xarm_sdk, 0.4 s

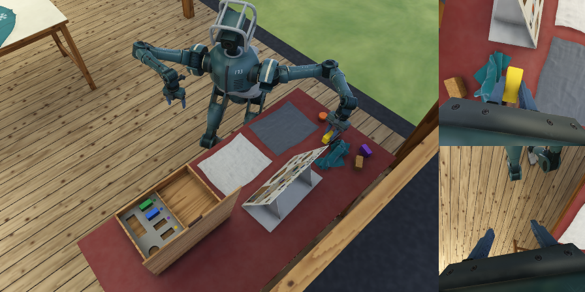R 348 -222 191, 0 1 -100, 0 100 1, 76. L 272 602 158, 30 -17 -94, -50 -87 0, 27. Base. Camera 1359 440 1485, -52 -22 -82, -34 94 -3
right.set_servo_cartesian([347.6, -222.0, 191.3, 179.3, 0.2, -179.7])
right.set_gripper_position(591)
left.set_servo_cartesian([271.6, 602.3, 157.6, -179.7, -20.3, -30.1])
left.set_gripper_position(212)
base.move(0.0, 0.0, 0.0)

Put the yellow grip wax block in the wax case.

right.set_servo_cartesian([347.4, -222.0, 191.2, 179.3, 0.2, -179.7])
left.set_servo_cartesian([238.3, 521.6, 166.2, -180.1, -20.5, -30.1])
left.set_gripper_position(184)
base.move(0.0, -0.1, 0.0)
